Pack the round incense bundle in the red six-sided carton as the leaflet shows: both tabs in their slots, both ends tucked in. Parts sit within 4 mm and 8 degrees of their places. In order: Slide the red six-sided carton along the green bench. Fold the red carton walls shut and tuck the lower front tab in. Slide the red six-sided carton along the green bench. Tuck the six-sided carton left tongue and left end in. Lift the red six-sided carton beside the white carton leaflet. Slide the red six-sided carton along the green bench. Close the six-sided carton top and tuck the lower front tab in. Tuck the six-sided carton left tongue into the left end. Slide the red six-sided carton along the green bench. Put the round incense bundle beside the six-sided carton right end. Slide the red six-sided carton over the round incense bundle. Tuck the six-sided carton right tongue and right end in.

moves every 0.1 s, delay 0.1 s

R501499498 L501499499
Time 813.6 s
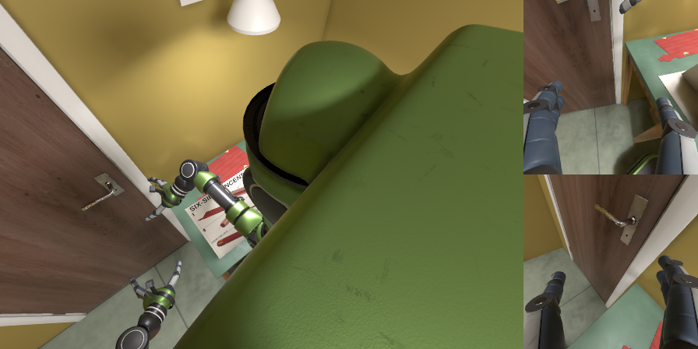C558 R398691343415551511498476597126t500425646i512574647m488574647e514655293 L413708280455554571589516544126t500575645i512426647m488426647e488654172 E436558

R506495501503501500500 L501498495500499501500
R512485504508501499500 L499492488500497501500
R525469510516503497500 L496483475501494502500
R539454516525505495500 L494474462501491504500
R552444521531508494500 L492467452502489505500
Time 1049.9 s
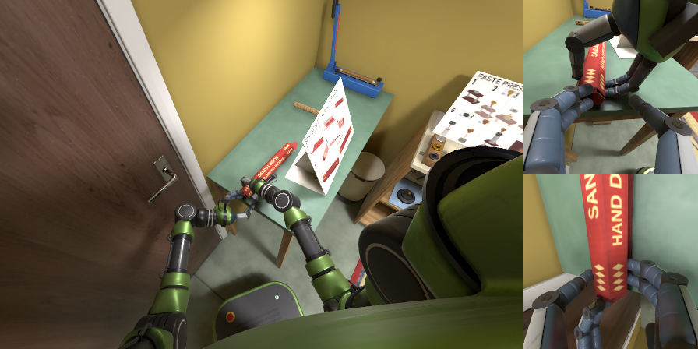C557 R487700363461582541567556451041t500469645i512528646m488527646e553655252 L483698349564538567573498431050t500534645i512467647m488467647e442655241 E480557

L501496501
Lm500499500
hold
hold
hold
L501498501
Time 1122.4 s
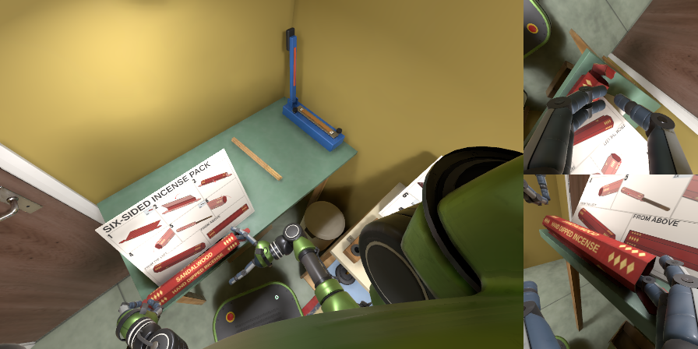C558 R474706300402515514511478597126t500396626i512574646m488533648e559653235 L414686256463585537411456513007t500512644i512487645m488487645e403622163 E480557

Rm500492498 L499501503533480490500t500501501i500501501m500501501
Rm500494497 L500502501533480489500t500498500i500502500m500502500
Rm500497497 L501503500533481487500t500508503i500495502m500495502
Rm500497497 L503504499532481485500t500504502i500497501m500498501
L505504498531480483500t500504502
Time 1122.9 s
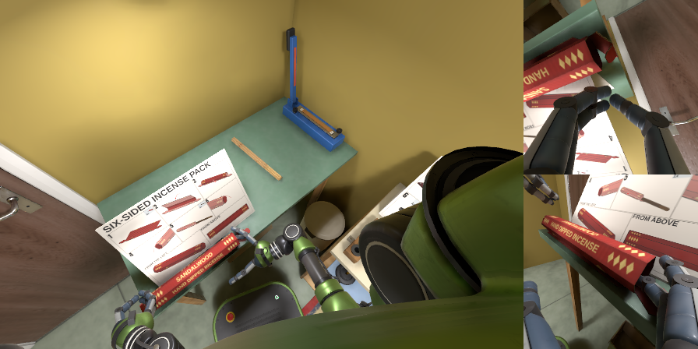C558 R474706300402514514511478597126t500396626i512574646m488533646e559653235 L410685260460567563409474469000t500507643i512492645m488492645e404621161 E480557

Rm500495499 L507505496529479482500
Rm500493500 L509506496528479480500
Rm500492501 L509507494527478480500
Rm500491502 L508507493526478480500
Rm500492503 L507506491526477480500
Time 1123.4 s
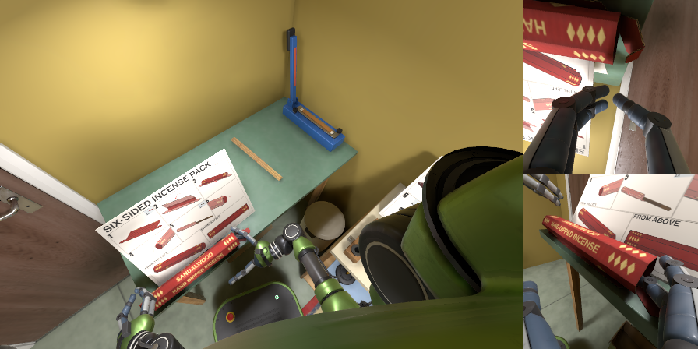C558 R474706300402515514510478597126t500396626i512574646m488534646e559653235 L408686262454548574421516441005t500512645i512490646m488490646e409622159 E480557

Rm500491502 L506505490526476481500
L505504488526475482500
Rm500492499 L505504487526474482500
Rm500492497 L504504485525474483500
Rm500496497 L504505483524473483500
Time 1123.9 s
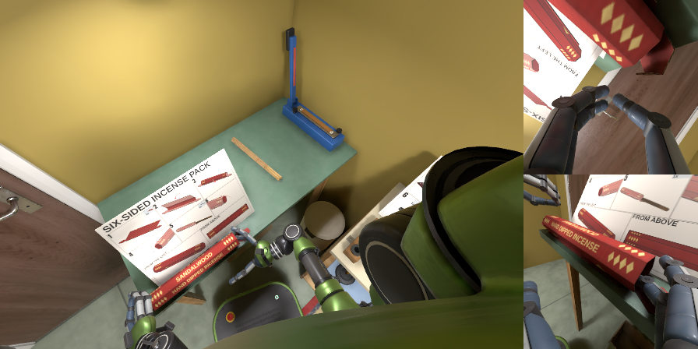C558 R474706300402514514511478597126t500396626i512574646m488533648e559653235 L406687260439534572453557433005t500512645i512489646m488490646e409623160 E480557

Rm500497497 L505508480523472483500
Rm500497497 L507513477522471483500
Rm500495498 L509521474519471482500
Rm500494499 L513526474516474482500
Rm500492501 L517524482511481486500
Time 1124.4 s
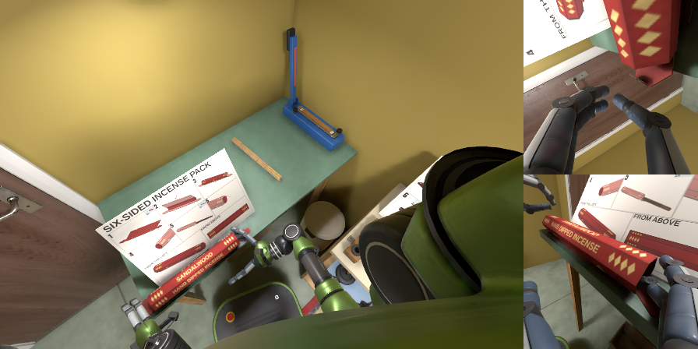C558 R474706300402515514510478597126t500396626i512574646m488534645e559653235 L404691253421530554495584446005t500512645i512489646m488490646e409624161 E480557

Rm500492503 L520518490506489492500
Rm500492503 L518511495
Rm500492503
Rm500491501
Rm500492499
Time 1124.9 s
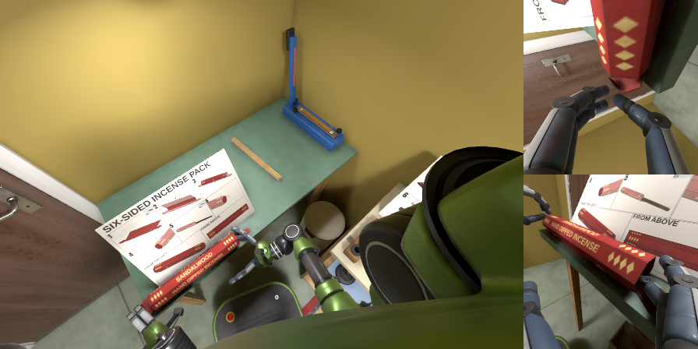C558 R474706300402515514511478597126t500396626i512574646m488533648e559653235 L407697250417534544514589456005t500512645i512489646m488490646e404627167 E480557

Rm500492497
Rm500496497
Rm500498497
Rm500497497
Rm500496498 L510502496
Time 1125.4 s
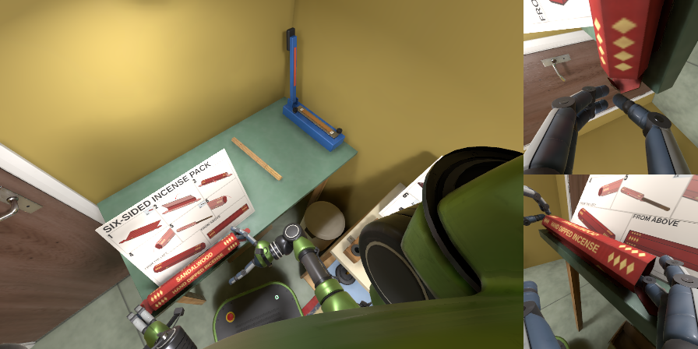C558 R474706300402514514511478597126t500396626i512574646m488534646e559653235 L407697249417535543514589456005t500512645i512489646m488490646e405627167 E480557

Rm500494499 L512503497
Rm500493501 L513504499
Rm500492503 L514504499
L514504499
Rm500492503 L513503499
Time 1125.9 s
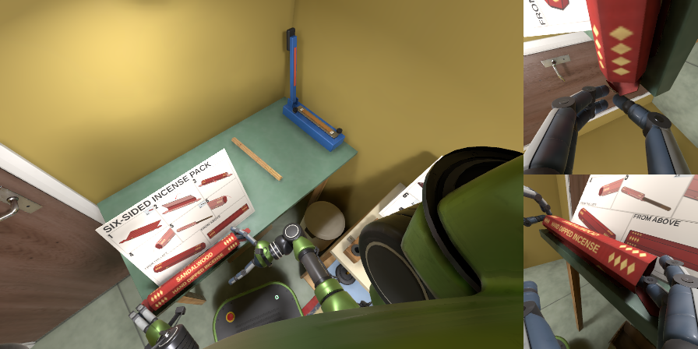C558 R474706300402515514510478597126t500396626i512574646m488534646e559653235 L408698250417535543514589456005t500512645i512489646m488490646e404628169 E480557

Rm500491501 L512502499
L512502499
Rm500492498 L511502498
Rm500495497 L510502497
Rm500498497
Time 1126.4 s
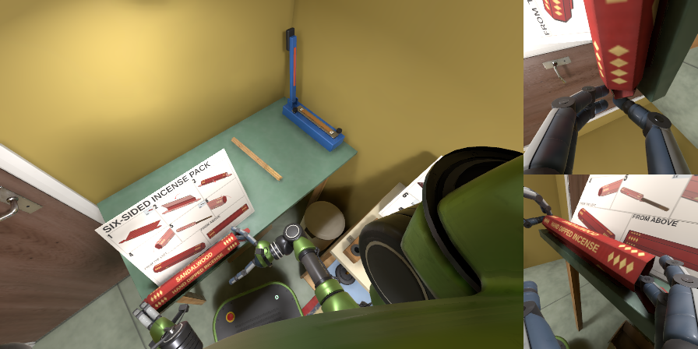C558 R474706300402514514511478597126t500396626i512574646m488532648e559653235 L410698252417535543514589456005t500512645i512489646m488490646e403630172 E480557

Rm500499497
Rm500498497
Rm500496499 Li500501500
Rm500494500 L508501496
Rm500492502
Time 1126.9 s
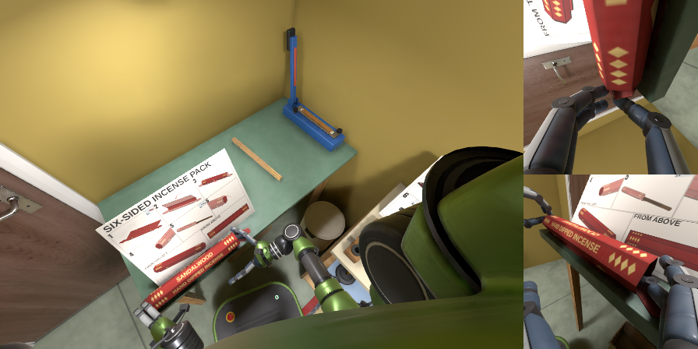C558 R474706300402515514510478597126t500396626i512574646m488535645e560653235 L411698252417535543514589456005t500512645i512489647m488490646e403630173 E480557

Rm500492503
Rm500492503
Rm500491502
hold
Rm500492499
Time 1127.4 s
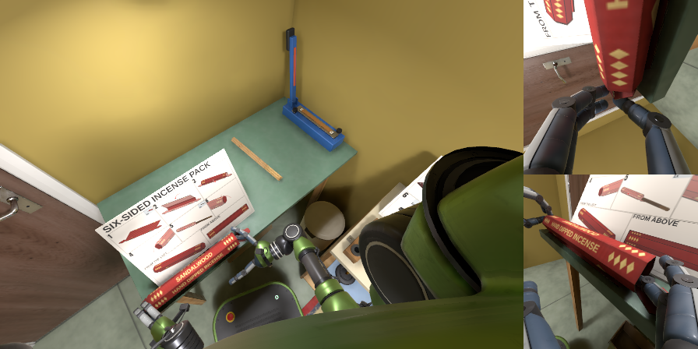C558 R474706300402514514511478597126t500396626i512574646m488533648e559653235 L410698252417535543514589456005t500512646i512490647m488490646e403630173 E480557

Rm500492497
Rm500496497 L508501496
Rm500498497 L509501497
Rm500497497 L510501497
Rm500496498 L510500498
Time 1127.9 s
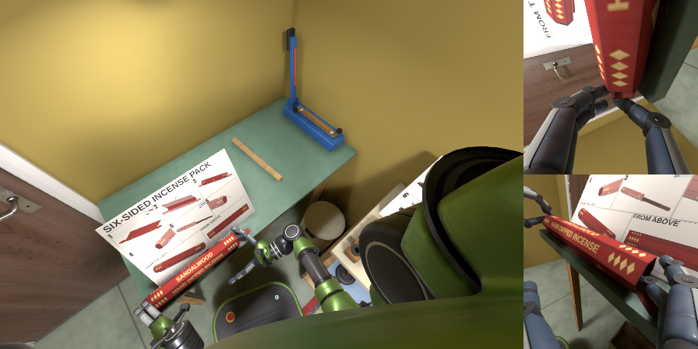C558 R474706300402515514511478597126t500396626i512574646m488534646e559653235 L411698252417535543514589456005t500512645i512490647m488490646e403630173 E480557

Rm500494499 L510500498
Rm500492501 L510499498
Rm500492503 L510498497
Rm500492503 L510498497
Rm500492503 L510498497
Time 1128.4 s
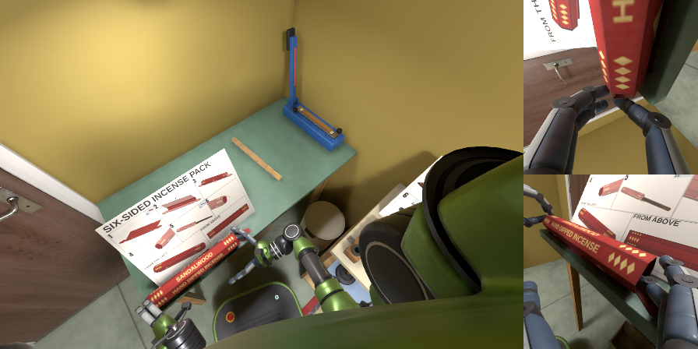C558 R474706300402515514511478597126t500396626i512574646m488534647e559653235 L412697253417535544514589456005t500512646i512490647m488490646e403631174 E480557

Rm500491501 L509499498
L510500499
Rm500492497
Rm500495497 L509501498t500498499
Rm500498497 L509501498
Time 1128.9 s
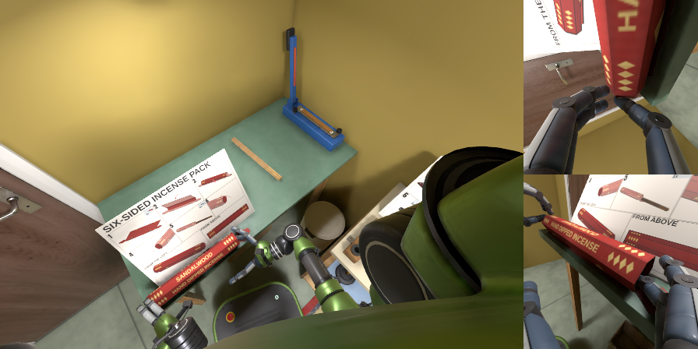C558 R474706300402514514511478597126t500396626i512574646m488533648e559653235 L413696254417535543514589456006t500513646i512490647m488490646e403632175 E480557

Rm500497497
Lt500498499
Rm500494499 Lt500497499
Rm500492501
Rm500491502
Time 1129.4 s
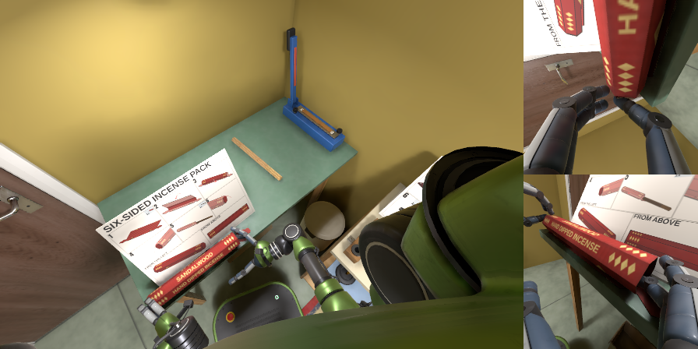C558 R474706300402515514510478597126t500396626i512574646m488535645e560653235 L414696254417535543514589456005t500512646i512490647m488490646e403632176 E480557

Rm500492503 L507501496
Rm500492503
Rm500491502
Rm500491500
Rm500491498 L507501497
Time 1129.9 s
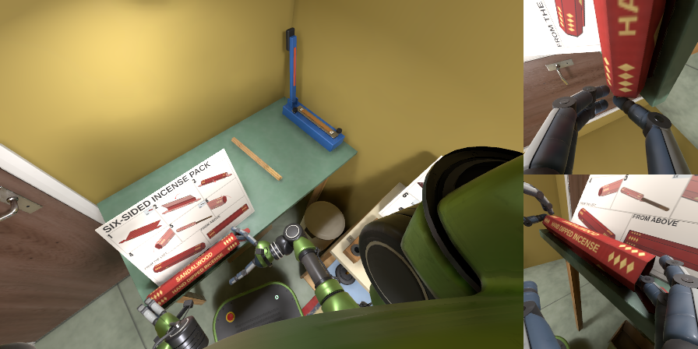C558 R474706300402515514511478597126t500396626i512574646m488533649e559653235 L413696254417535543514589456005t500512645i512490647m488490646e402632176 E480557

Rm500495497 L508501497
Rm500499497
Rm500499497 L508501497
Rm500498497
Rm500496498 L507501496
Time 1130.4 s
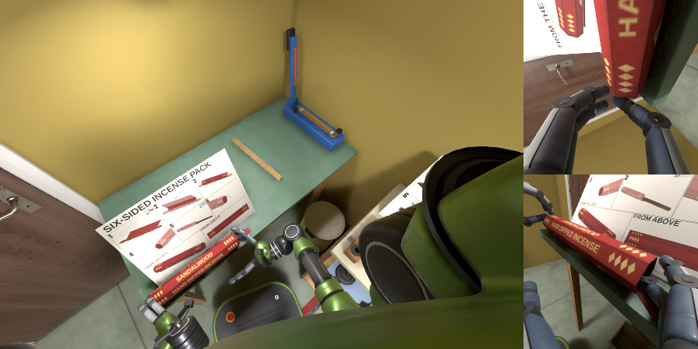C558 R474706300402515514511478597126t500396626i512574646m488535645e560653235 L414696255417535543514589456004t500512645i512490647m488490646e403632176 E480557

Rm500493500 L504500494
Rm500491502 L501499490
Rm500492503 L496498486
Rm500492503 L492498482t500501500
Rm500492502 L490498481
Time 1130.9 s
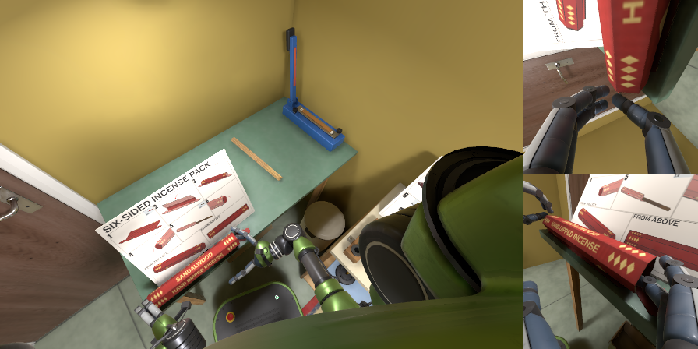C558 R474706300402515514511478597126t500396626i512574646m488533647e559653235 L411695253417535543514589456003t500510645i512490647m488490646e402631174 E480557

Rm500492501 L491499482
Rm500492499 L497500486
Rm500492497
Rm500494497
Rm500496497
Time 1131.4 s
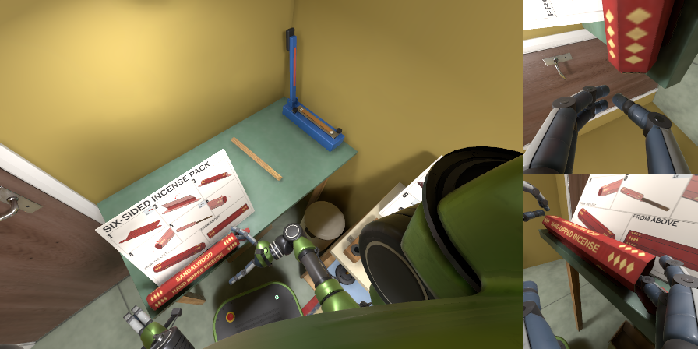C558 R474706300402514514511478597126t500396626i512574646m488533647e559653235 L406695249417535543514589456004t500511645i512490647m488490646e406625164 E480557

Rm500495497 L509501495
hold
Rm500493499
Rm500492501
Rm500490502
Rm500492503
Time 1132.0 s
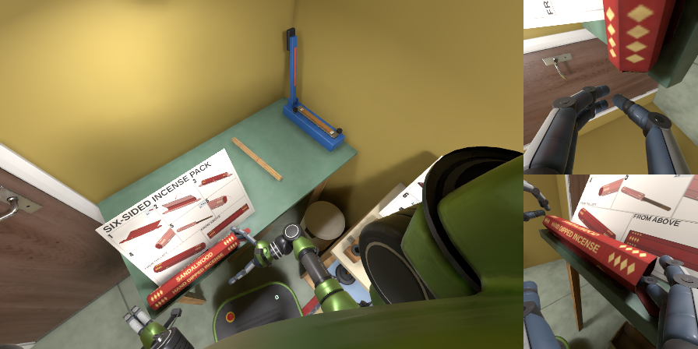C558 R474706300402515514511478597126t500396626i512574646m488534646e559653235 L406695249417535543514589456004t500511645i512490647m488490646e406625164 E480557

Rm500491502 L510502494
Rm500491501 L510502494
Rm500491499
Rm500491497
Rm500495497
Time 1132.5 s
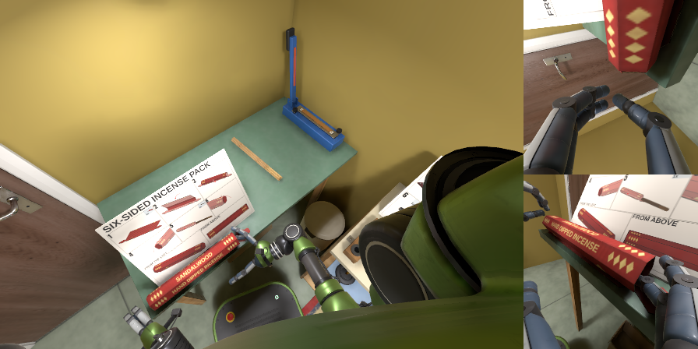C558 R474706300402514514511478597126t500396626i512574646m488532648e559653235 L406695249417535543514589456004t500511645i512490647m488490646e405625165 E480557

Rm500497497
Rm500496497 L510501495t500503500i500497500m500497500
R502508498 L510499497499502500500t500512500i500488500m500489500
R502504498m500493499 L510497500498505502500t500520500i500480500m500481500
R502499498m500492501 L510492505497510504500t500523500i500476500m500477500
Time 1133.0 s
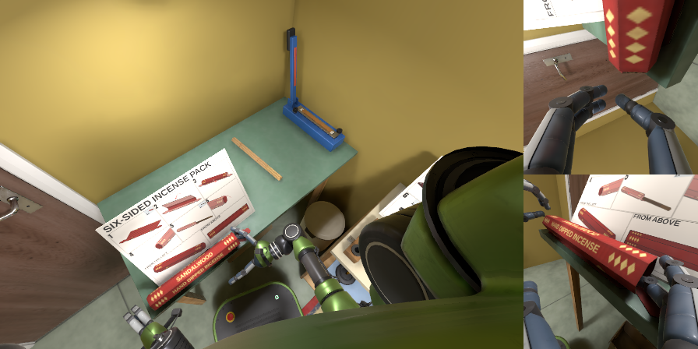C558 R474706300402515514510479597126t500396626i512574646m488534645e560653235 L407694249417535544513588455017t500518645i512484647m488484646e405625165 E480557

R502496498m500491502 L511487509495516507500i500483500
R503495499m500492502 L512483512494520509500m500490500
R505495501m500493502 L513482513492523511500
R508497504m500499501 L516483514492524511500
R510498507m500504499 L519486515491524511500
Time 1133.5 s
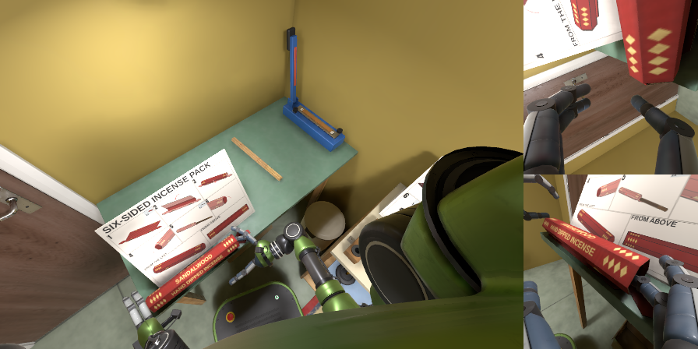C558 R475704299402517513510482598126t500396626i512574646m488526648e560652233 L407688256427531561492585447057t500538645i512464647m488464647e404623163 E480557

R514499509m500506499 L523489515490524511500
R517499512 L526492514490523511500
R521497515502500498500 L529495513489523510500
R523494520504500496500m500502499 L530497512489523510500
R529484534508502496500 L531499511489523510500
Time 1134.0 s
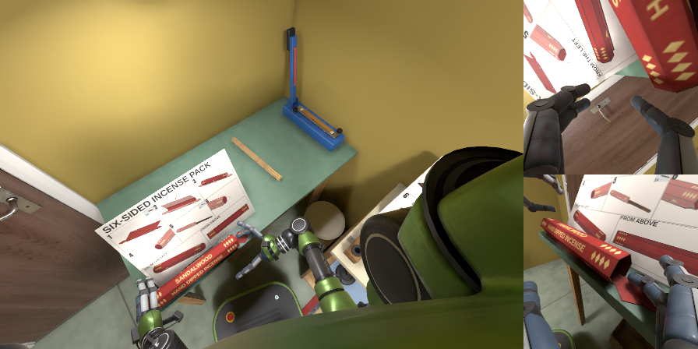C558 R481703304403518514510481598126t500396626i512574646m488532647e556653234 L413683265446532578461573444057t500538645i512463647m488463647e401623164 E480557

R535474550512505497500 L533500509489523510500
R537467569518509498500 L534501508489523510500
R536466583523513499500 L535502507489523510500
R536466591527515499500 L534503506489523511500
R537465593529516498500 L534504504489523511500
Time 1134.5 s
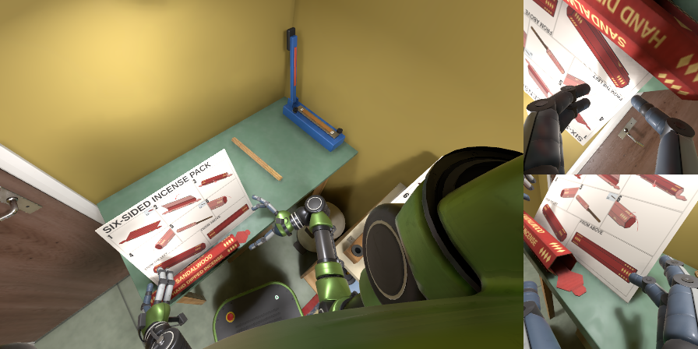C558 R494692330405517527519460590126t500396626i512574646m488533646e550654240 L423683272469538587434557451057t500538645i512463647m488463647e397624170 E480557

R537464589532514495500 L534504503488522512500
R536465585534511492500 L533505501488522512500
R530470576534505488500 L533505500489522512500
R523476566533499485500 L531506500489521513500
R513483554531493481500 L531505499489521513500
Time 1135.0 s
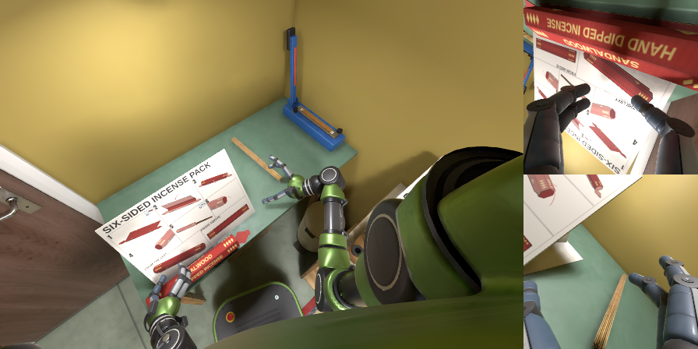C558 R508678365412508546524423560126t500396626i512574646m488533646e550656258 L434684276489549587412537468057t500538645i512463647m488463647e394626175 E480557

R505489544529489479500 L529506499489521514500
R497495535526485477500 L527505498489520515500
R492499529523483477500 L526506498489520515500
R489502523521481476500 L524505499489519516500
R487505520519479476500 L522506499489519517500
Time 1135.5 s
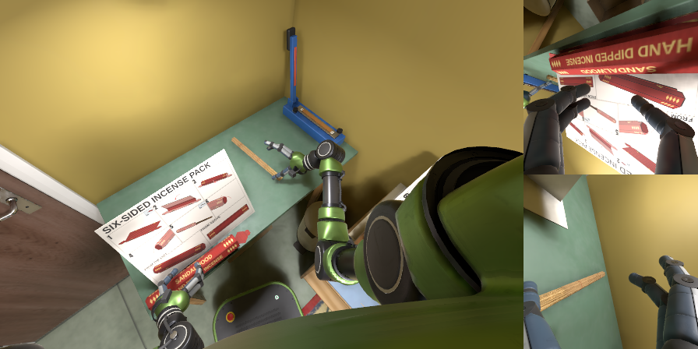C558 R508675382408519534489404526126t500396626i512574646m488533646e552654276 L443686279502561579401514492057t500538645i512463647m488463647e395629179 E480557

R485506516518478475500 L520505500489519517500
R484507515516477475500 L519505500489518518500
R485507513515477475500 L517504500489518518500
R486507514514477474500 L516504500489517519500
R487507514513477473500 L515505501490517519500
